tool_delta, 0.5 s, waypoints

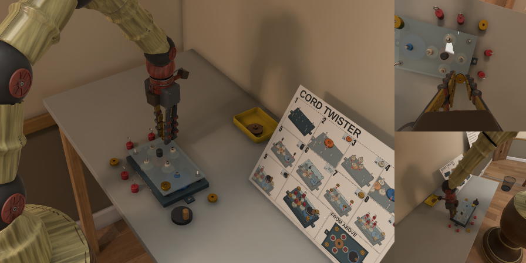R -101 966 1164, 1 100 1, -75 0 66, 25. Base. Camera 1034, -1 64 77, 100 1 0

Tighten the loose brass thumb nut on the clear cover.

R500500500500500514475 B500500500
